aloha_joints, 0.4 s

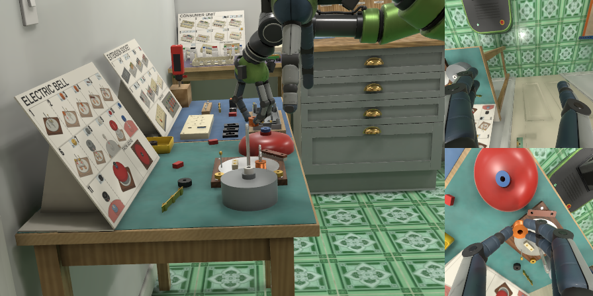R joints 4 -7 101 -24 -60 -142, 469 -285 934, 0 -1 -100, -80 60 0, 16, tips 0 -17 145, 12 16 146, -12 16 146. L joints 0 -4 128 -43 -110 -120, 409 293 1114, 0 0 -100, 17 98 0, 126, tips 0 75 145, 12 -74 147, -12 -74 147. Torso joints 809. Base. Camera 466 995 1255, 6 -95 -30, -100 -5 -6
[-0.005, -0.066, 2.242, -0.744, -1.921, -2.097, 1.00, 0.000, 0.075, 0.145, 0.012, -0.074, 0.147, -0.012, -0.074, 0.147, 0.071, -0.130, 1.758, -0.412, -1.050, -2.475, 0.13, 0.000, -0.017, 0.145, 0.012, 0.016, 0.146, -0.012, 0.016, 0.146, 0.809, 0.000, 0.000, 0.000]

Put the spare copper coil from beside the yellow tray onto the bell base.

[-0.014, -0.064, 2.240, -0.750, -1.926, -2.093, 1.00, 0.000, 0.075, 0.145, 0.012, -0.074, 0.147, -0.012, -0.074, 0.147, 0.079, -0.127, 1.754, -0.406, -1.046, -2.482, 0.01, 0.000, -0.008, 0.141, 0.012, 0.006, 0.142, -0.012, 0.006, 0.143, 0.809, -0.013, 0.060, 0.000]
